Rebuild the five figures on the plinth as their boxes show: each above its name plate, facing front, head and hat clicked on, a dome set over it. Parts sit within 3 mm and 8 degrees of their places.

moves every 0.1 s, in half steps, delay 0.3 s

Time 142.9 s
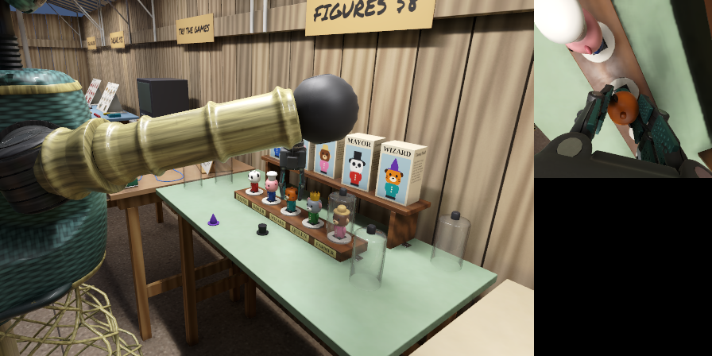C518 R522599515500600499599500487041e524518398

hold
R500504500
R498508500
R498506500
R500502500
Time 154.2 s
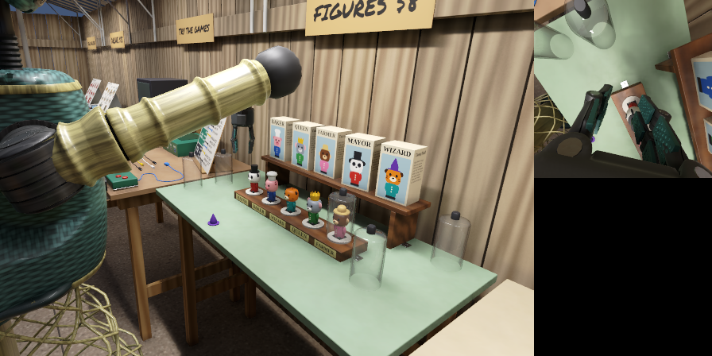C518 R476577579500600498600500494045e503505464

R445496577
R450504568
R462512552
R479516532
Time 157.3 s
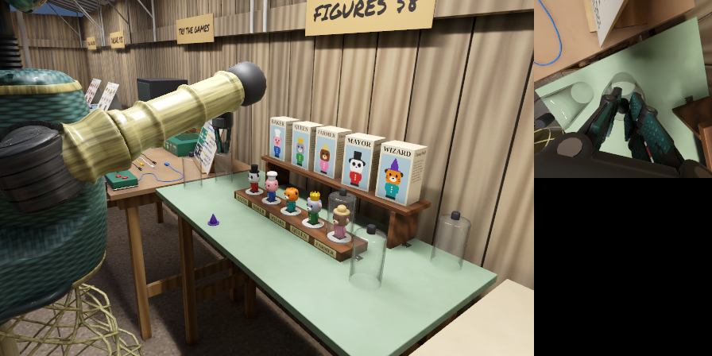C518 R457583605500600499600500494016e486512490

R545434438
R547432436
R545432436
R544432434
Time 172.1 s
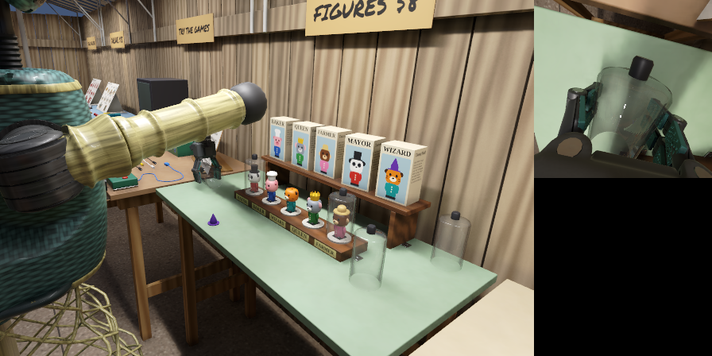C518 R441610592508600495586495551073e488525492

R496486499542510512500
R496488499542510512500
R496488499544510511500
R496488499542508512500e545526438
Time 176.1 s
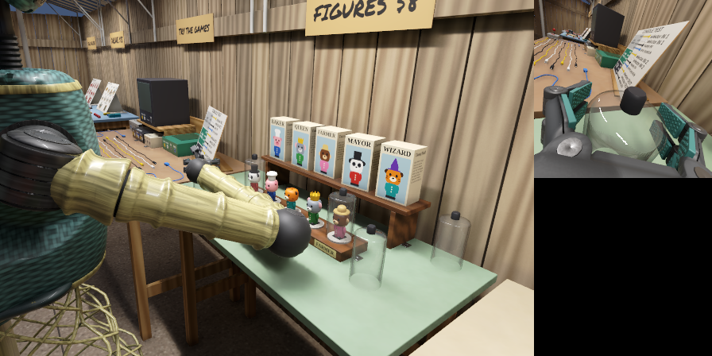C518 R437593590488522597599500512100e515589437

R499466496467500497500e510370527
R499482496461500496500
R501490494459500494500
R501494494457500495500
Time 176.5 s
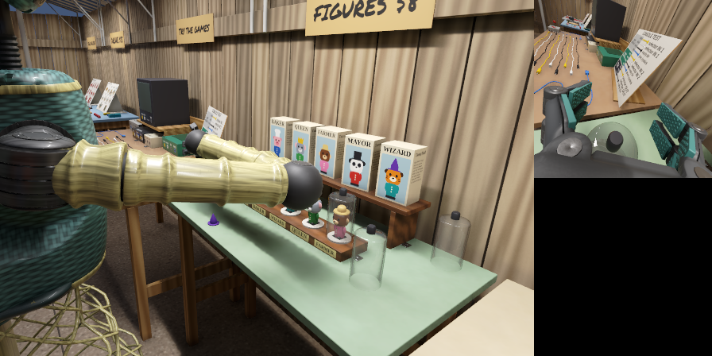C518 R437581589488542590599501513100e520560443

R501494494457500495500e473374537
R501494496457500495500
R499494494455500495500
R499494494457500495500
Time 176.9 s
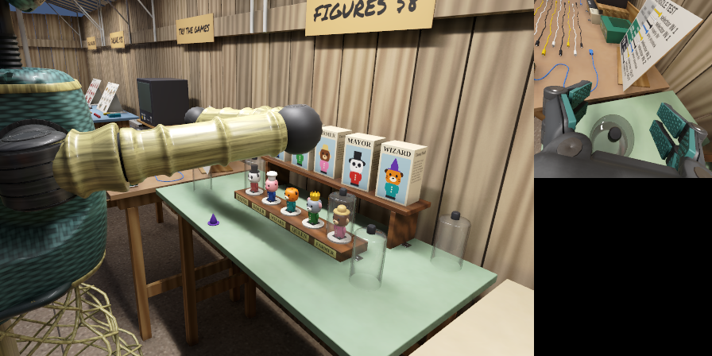C518 R437581588491568572599500512100e517530450

R499494492457500495500
R501496492457502495500e465464548
R501496494457502495500
R501496494457500495500
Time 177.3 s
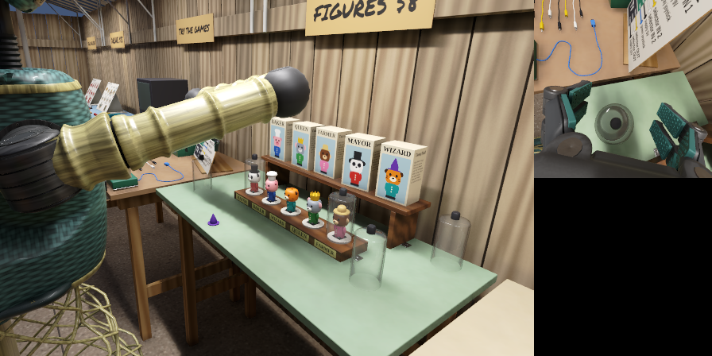C518 R438579586494586550599500512100e509513459

R499494494457500495500
R499502494459502496500
R499512494463502496500
R501518496473500496500
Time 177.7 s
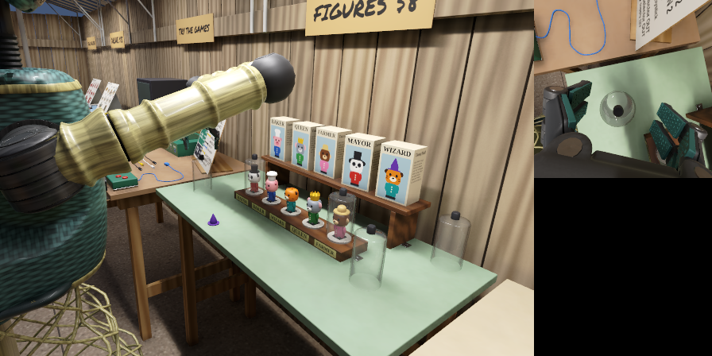C518 R438578584498599517599500512100e500507470

R500520498486500498500
R500514498494500499500
hold
hold
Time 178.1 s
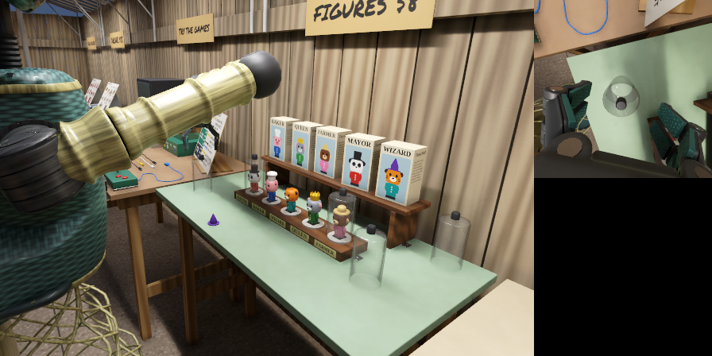C518 R438582583500600500599501511100e495508478

hold
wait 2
R499502496500500500460
R501506492500500500460
R501510492500500500460
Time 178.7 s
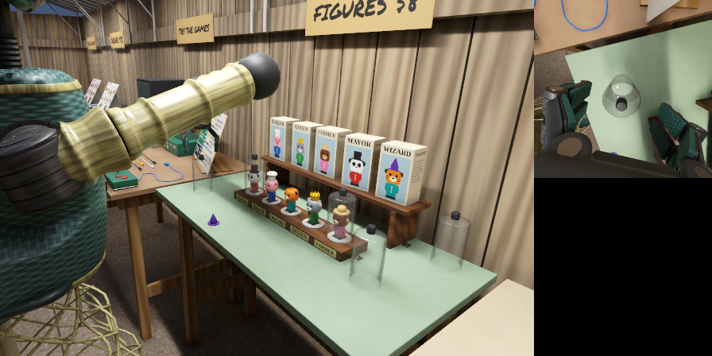C518 R438582583500600499599500512100e494508479

R501514492500500500461
R499516494
R500516498
R500512500
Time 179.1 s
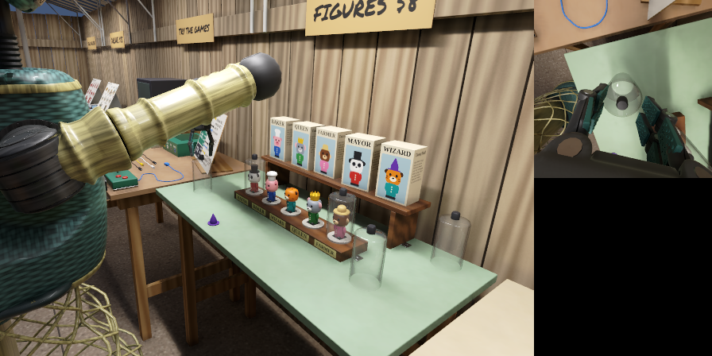C518 R438585582500600499599500512040e495509478

R500508500
R500504500
hold
hold
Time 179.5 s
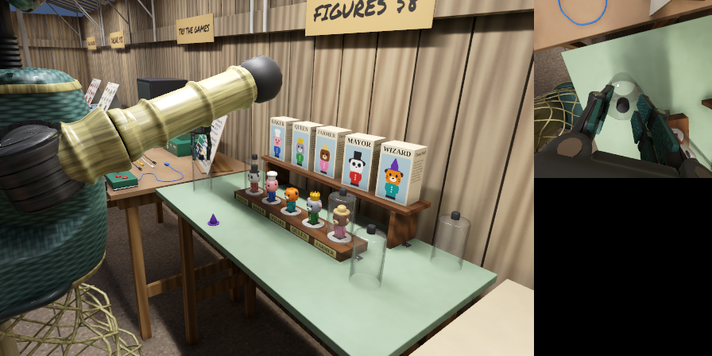C518 R438587581500600499599500512040e496510478

R500498500500500500468
hold
hold
hold
R500498500
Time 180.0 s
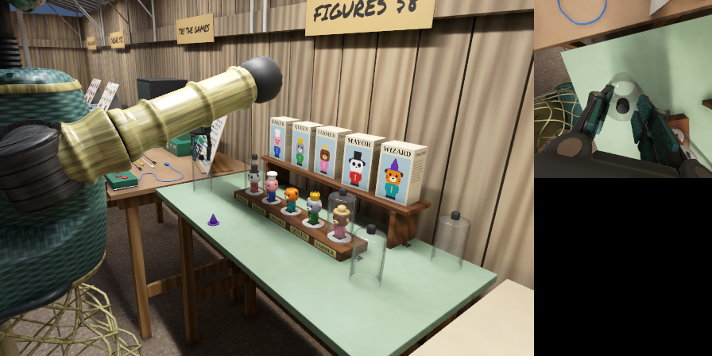C518 R438587581500600499599500512030e496510478

R500488500
R502472500
R513446492
R526428482
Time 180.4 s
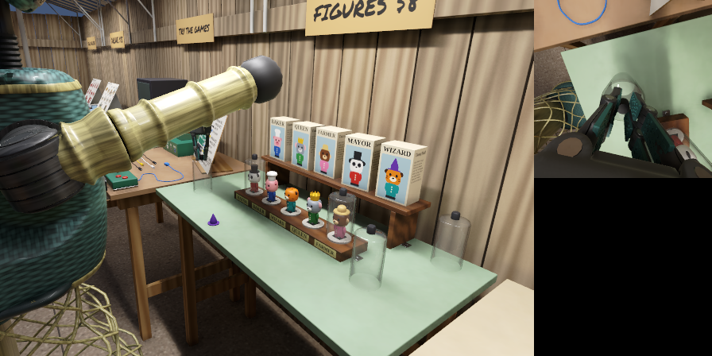C518 R438587581500600499599500512016e496510478

R540418472
R549416466
R551418466
R553414465e516472449
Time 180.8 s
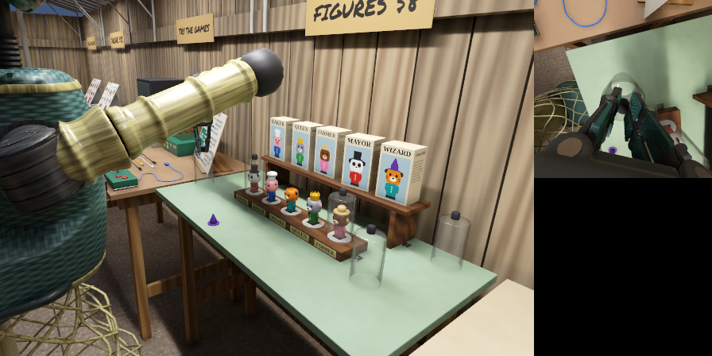C518 R444572578500600500599500512016e498502471

R553416463
R555418463
R562430458
R572442454
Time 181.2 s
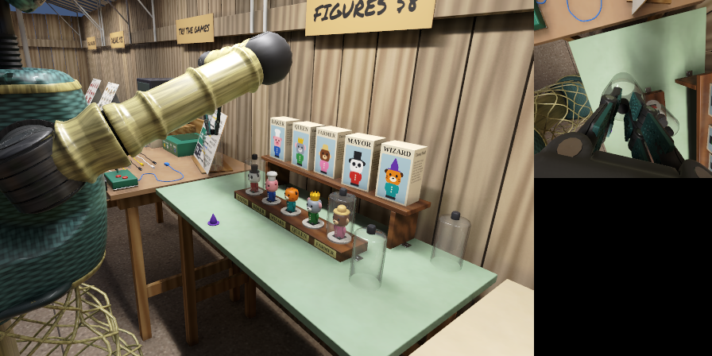C518 R454555571500600500599500512016e502496459

R577456450
R581468445
R584482442
R586494442e530516433
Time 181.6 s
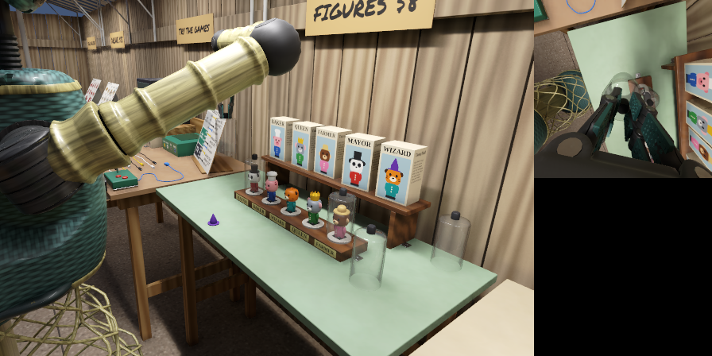C518 R469541562500600500599500512016e506491445

R588500442e528520435
R586506444e524520436
R579526447
R568550455
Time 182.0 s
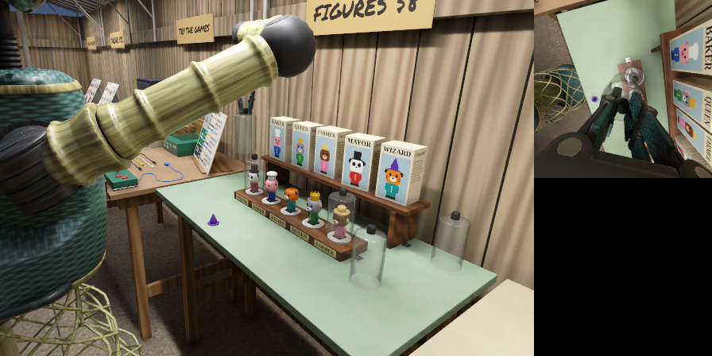C518 R490538547500600500599500512016e512494430

R546570471
R524576486
R507560495
R500536498
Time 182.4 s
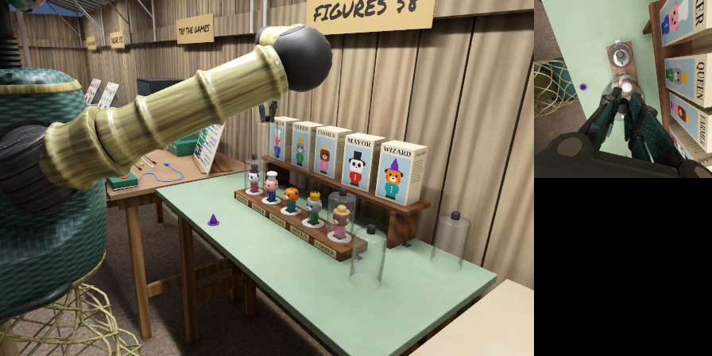C518 R504546538500600500599500511016e517501419

R498516500
hold
hold
hold
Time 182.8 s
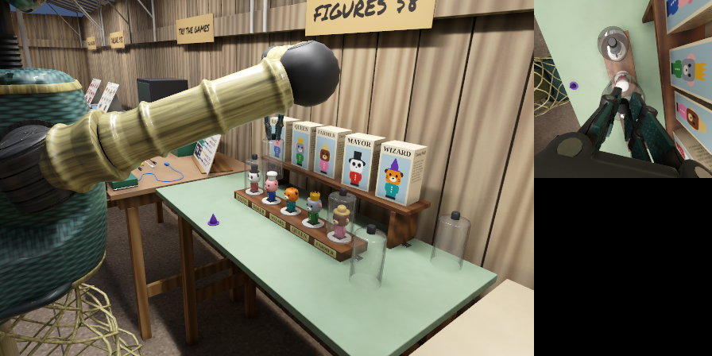C518 R506557537500600499599500512016e519505418

hold
R498510500
R498526500
R500544502e508526501
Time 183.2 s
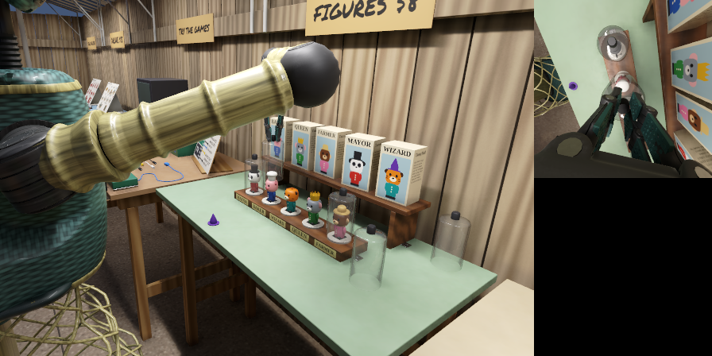C518 R506557537500600499599500512016e519505418

R500556502e510532500
R500560500e510532498
R500556500
R498546500
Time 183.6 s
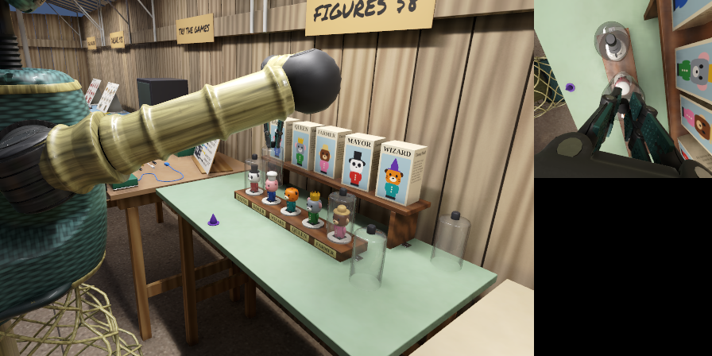C518 R506568537500600499599500512016e520509418

R498534500
R500522500
R500516500
R500512500
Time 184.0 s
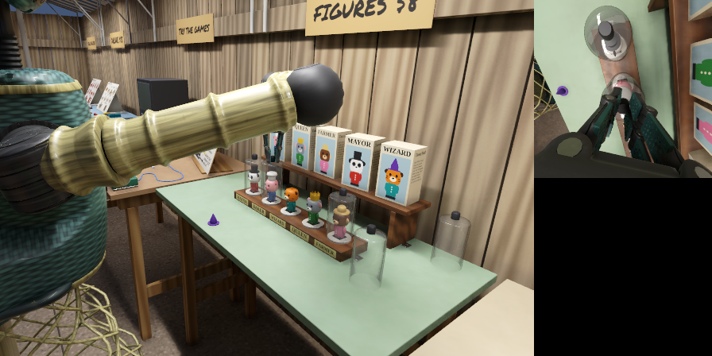C518 R506577537500600499599500512016e522514418

R500510500
R498506500
hold
hold
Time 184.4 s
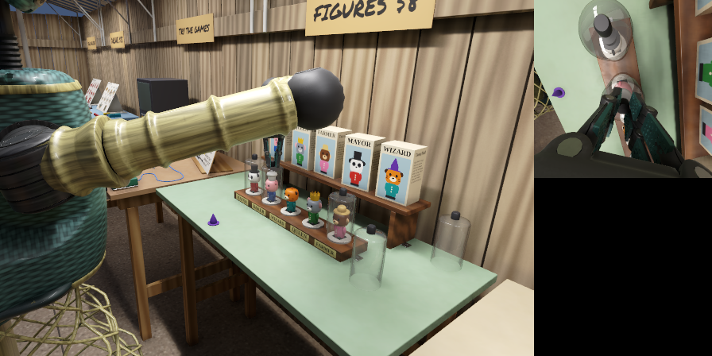C518 R506580537500600499599500512016e522515419

R500506498500500500528
hold
hold
hold
R498500500
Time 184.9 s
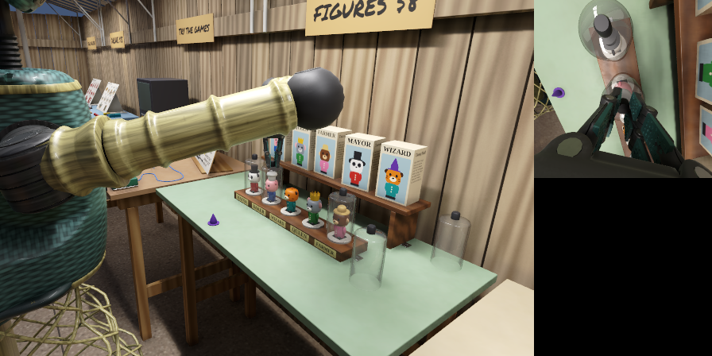C518 R506580537500600500599500511036e522515418

R498490500
R496476499
R480452489
R462440478
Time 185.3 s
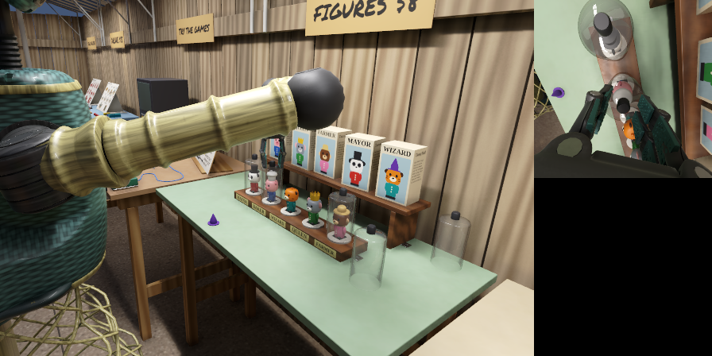C518 R506580537500600499599500512044e522515418

R442448464
R426472455e497482470
R424508453e502500473
R426540455e505510477
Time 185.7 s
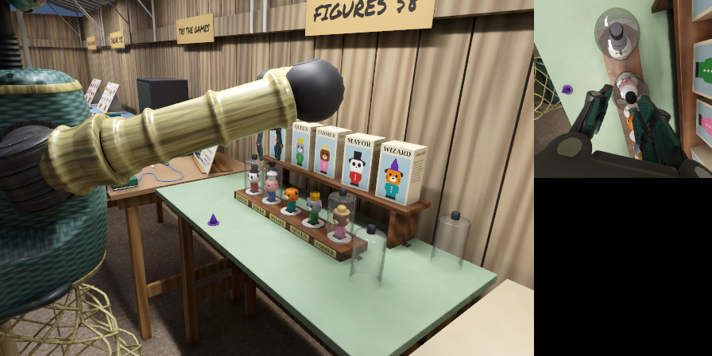C518 R498569532500600500599500512044e520509414

R431560458e506518485
R433570460e508524489
R438576463e509530495
R444576466e508530499
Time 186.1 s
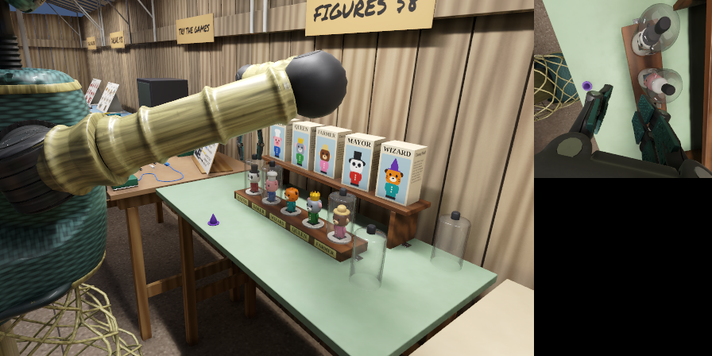C518 R484573523501600500599499512044e521510409

R446580468e509534503
R446580468e509536505
R448574468e507534507
R455564473e505532509
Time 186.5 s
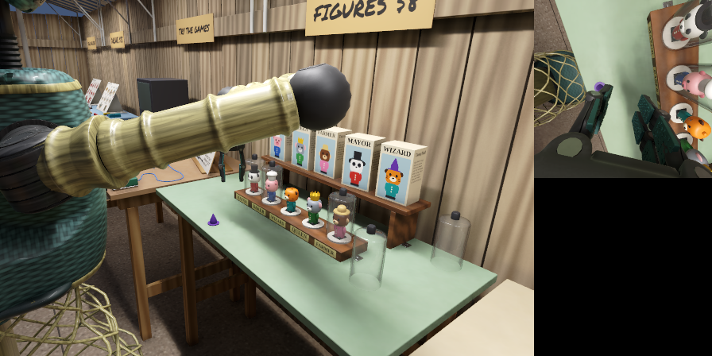C518 R469592514501600500599499512044e523516408

R467546481
R480528489
R491512495
hold
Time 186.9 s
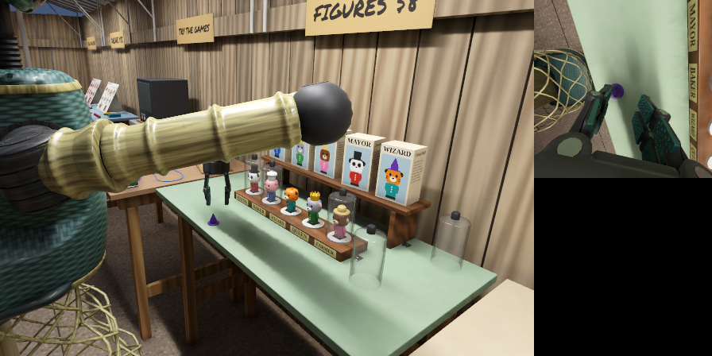C518 R460606508500600499599500512044e524523410

hold
hold
hold
R500512500
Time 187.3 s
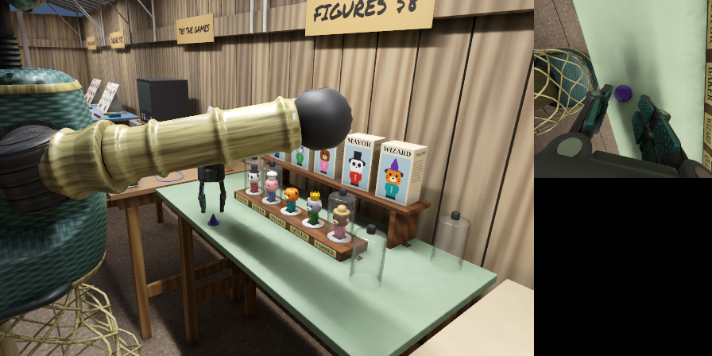C518 R459608507500600500599500512044e525524411

R500528500
R500540500
R500542502
R500536500
R498524500
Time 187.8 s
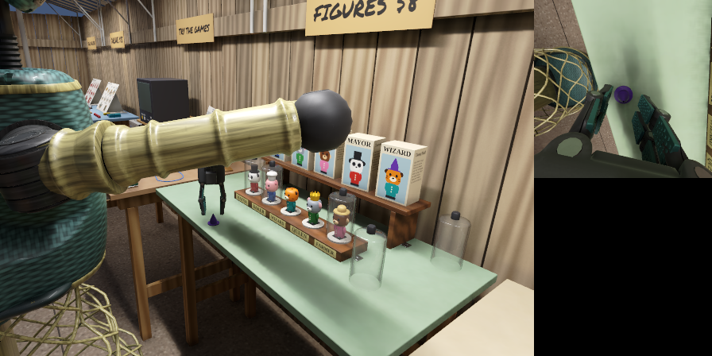C518 R459612507500600499599500511044e525526412

R498512500
hold
hold
R500500500500500500466
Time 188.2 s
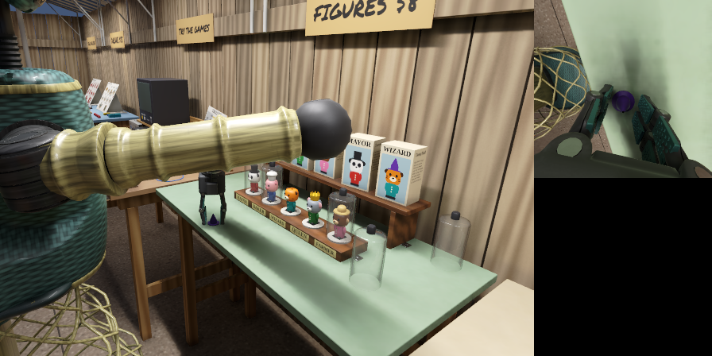C518 R459619507500600499599500512044e525529413

hold
hold
hold
hold
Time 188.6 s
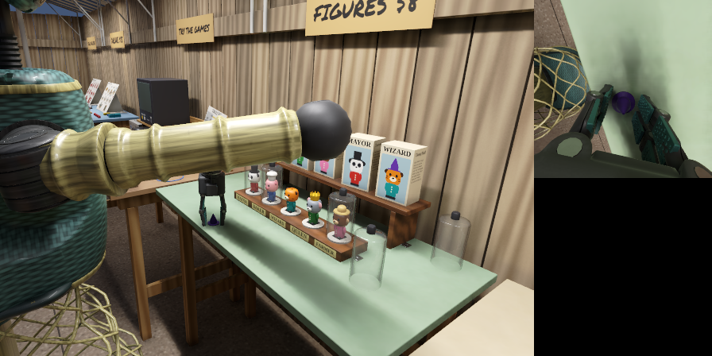C518 R459619507500600499599500512028e525529413

hold
R500496500
R500486500e501500494
R502472502
R517450503
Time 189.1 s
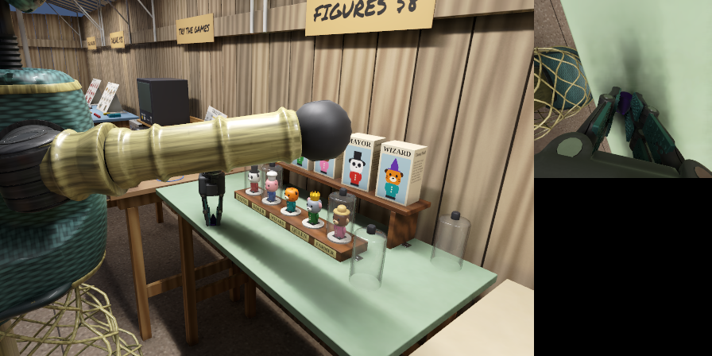C518 R459619507500600499599500512020e525529413

R535430505
R557428505
R576434508e497478456
R587440511
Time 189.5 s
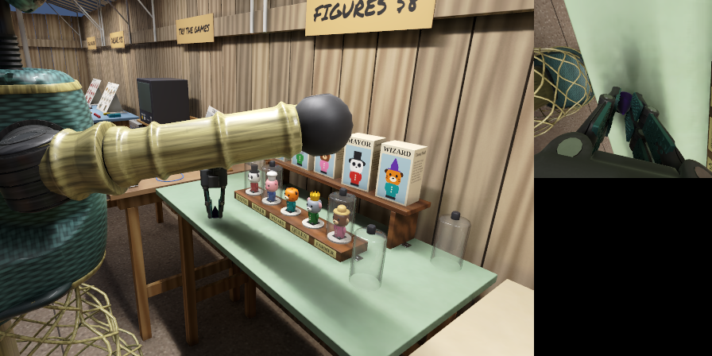C518 R463609508500600500599500512020e525524409

R587442511
R587440511
R587440511
R587442511e495486483
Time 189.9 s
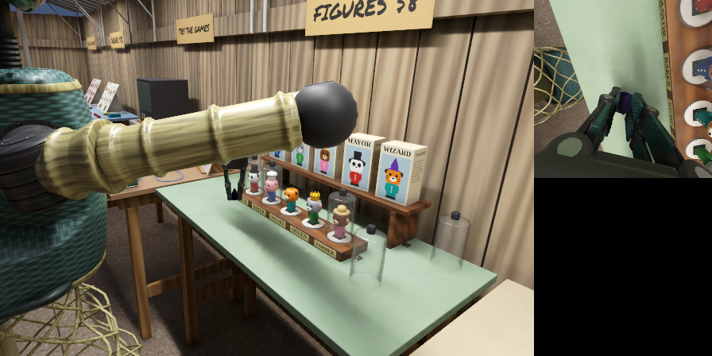C518 R481595510499600499599501512020e524519399

R587444511e496490486
R589456511e497492494
R593476510e499498496
R585508511e504514501
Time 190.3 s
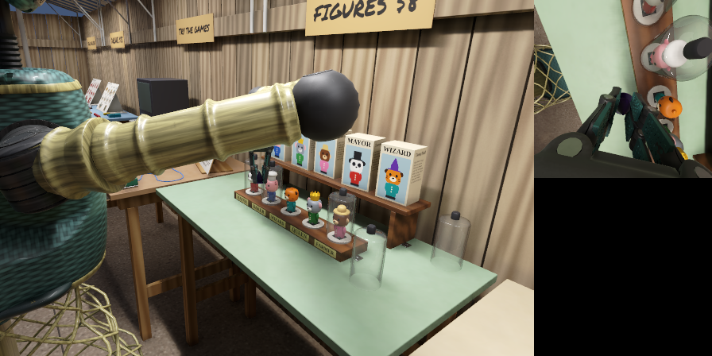C518 R500582512499600499599501512019e523515395

R570536507
R545540505
R521530503
R505516503
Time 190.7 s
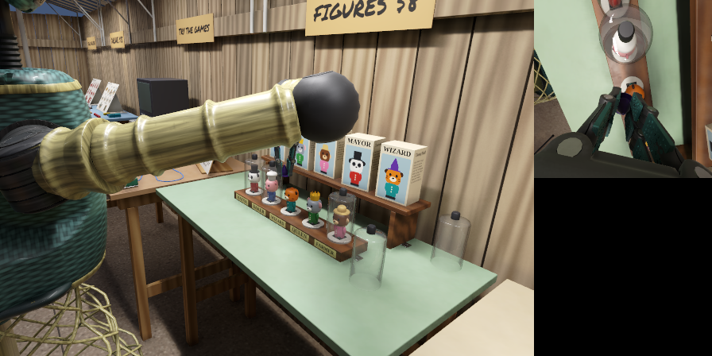C518 R520583515499600499599501512019e523518395

R500506502
hold
hold
hold
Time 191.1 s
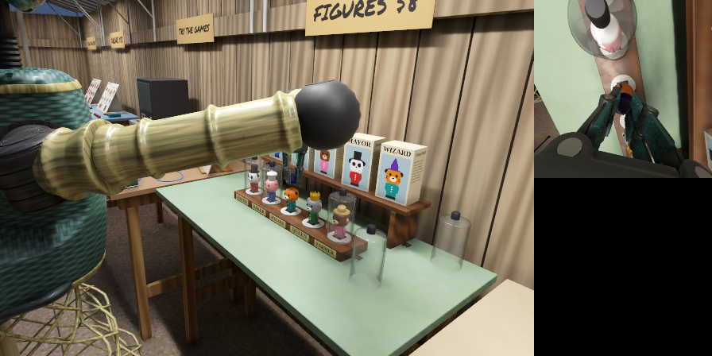C518 R522586515500600499599500512019e524520395

R498510502
R498522502
R500522500
R500516500
R498514500
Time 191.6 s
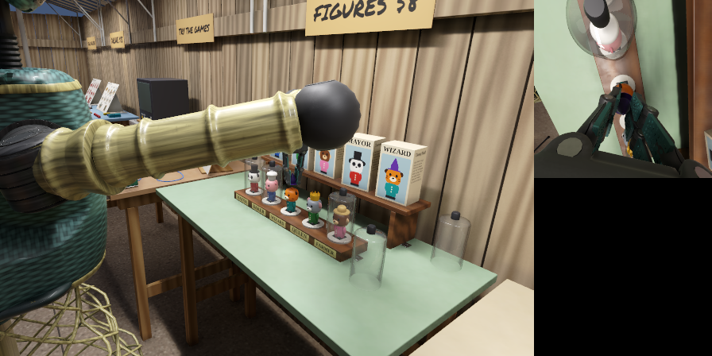C518 R522589515500600499599500512019e524521396

R498516500
R500514500
hold
R500502500
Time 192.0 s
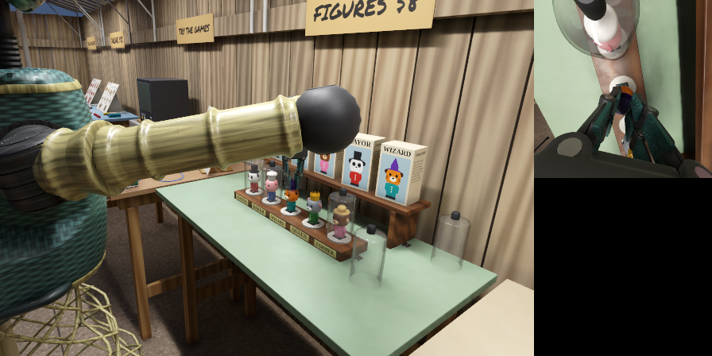C518 R522591515500600499599500512019e524522396

R500494500
R500492500
hold
hold
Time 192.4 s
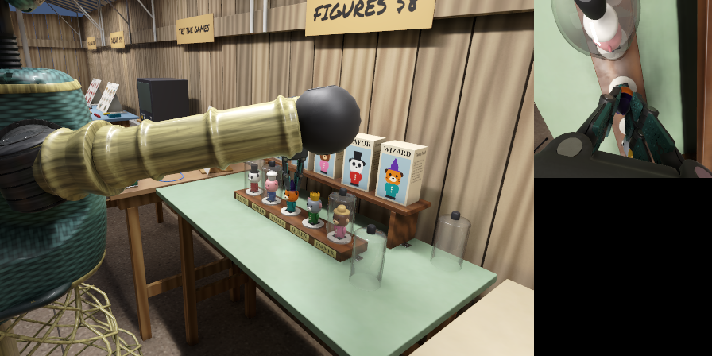C518 R522592515500600500599500512019e524522396

R500498500
hold
hold
R500504500
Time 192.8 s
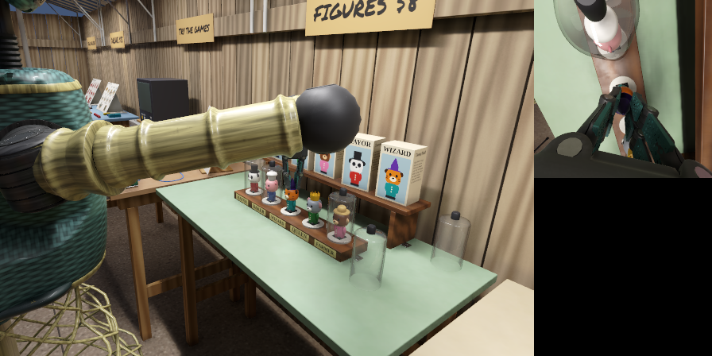C518 R522591515500600500599500512019e524521396

R500508500
R500506500
hold
hold
hold
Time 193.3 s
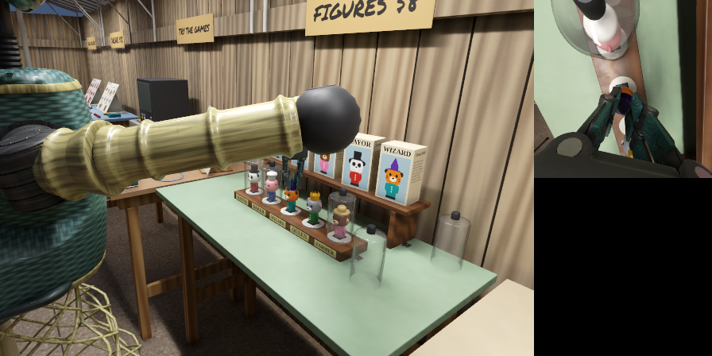C518 R522591515500600500599500512019e524522396

hold
R500502500500500500523
hold
hold
R498502500
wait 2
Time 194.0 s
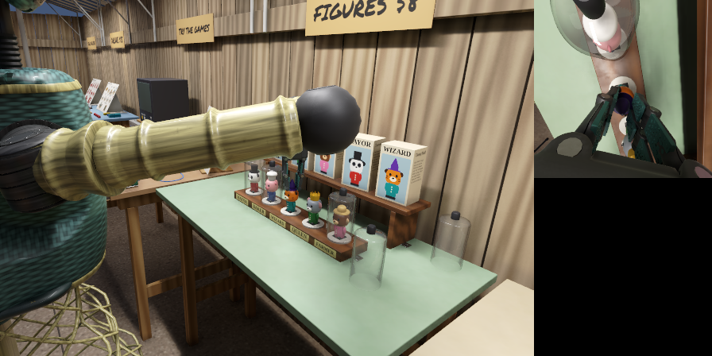C518 R522592515500600500599500511042e524522396

R500492500
R500478500
R499456496e497488492
R500434488
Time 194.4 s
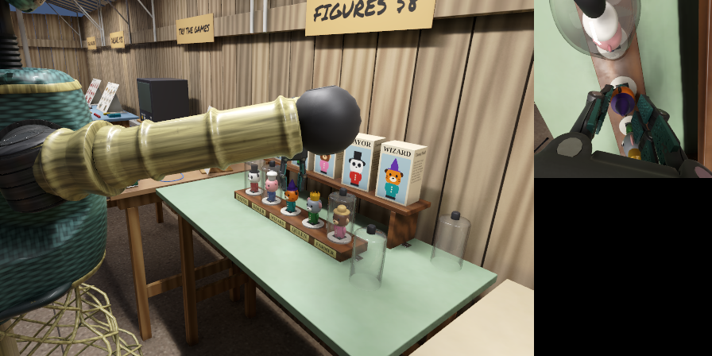C518 R522592515500600500599500512042e524521396

R505432465
R512448433498502500500
R522466410
R533478402500502500500e485506405
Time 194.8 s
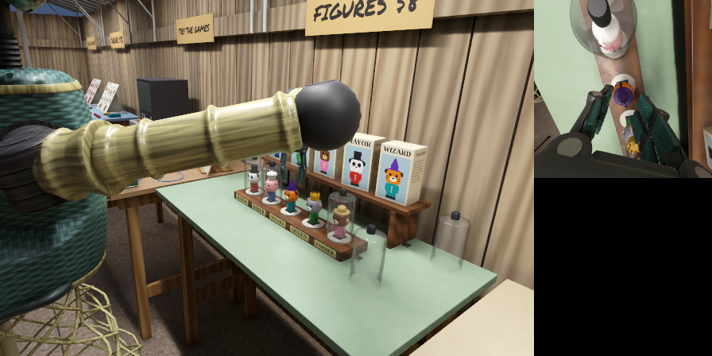C518 R522579511500600500599500512042e523517391

R544480402500502500500e483514405
R550482407498502500500
R560486414498502500500
R570492418
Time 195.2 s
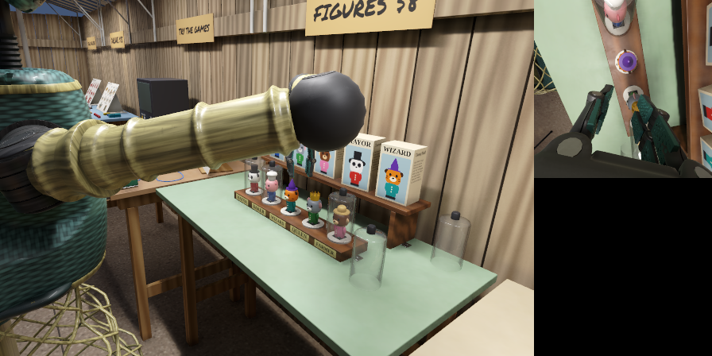C518 R529573491500600500599500510042e520517371

R577496425498504500500
R585498432e488516459
R590498442e491516471
R593498449500502498500e495512483
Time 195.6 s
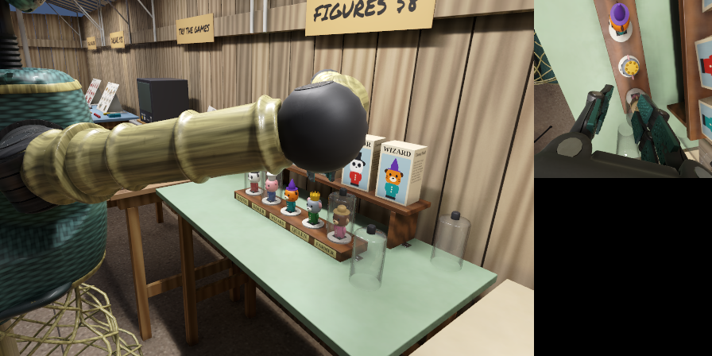C518 R545571473499600500600501508042e516519356

R598498454
R601498462498502498500
R603500470498502498500
R604500476500502498500
